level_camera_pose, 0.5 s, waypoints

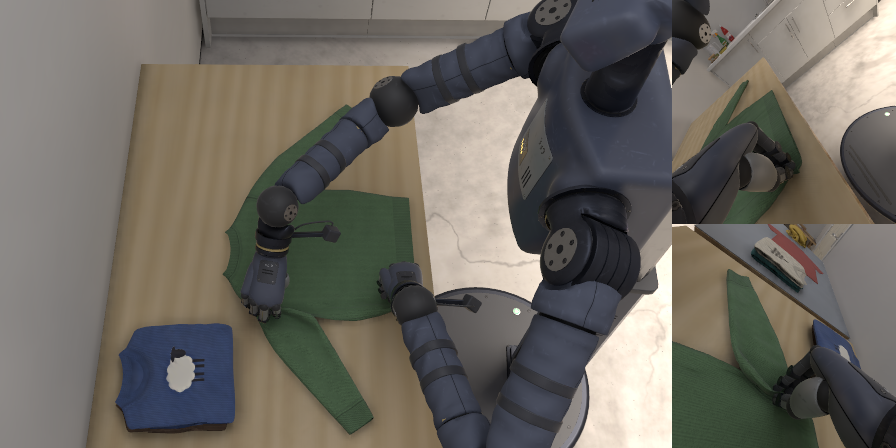R -61 1310 645, -1 100 0, -18 0 -98, 0, tips 15 38 125, 21 52 126, 3 51 125, -13 47 121, -27 49 109. L 189 1311 675, 0 100 5, 2 5 -100, 0, tips 13 -43 124, 22 -50 125, 3 -49 125, -12 -47 122, -28 -49 109. Base. Camera 1327, 4 84 54, 100 -4 0
R485828411499600500482500402000t500500500i500500500m500500500r500500500l500500500 L547828419500600505502505400000t500500500i500500500m500500500r500500500l500500500 B500500500

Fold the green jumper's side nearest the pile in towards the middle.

R485826412500600500483500401000t503529487i498483493m501492496l499500500 L547826419500600501503501400000t504475488i498515493m501506497
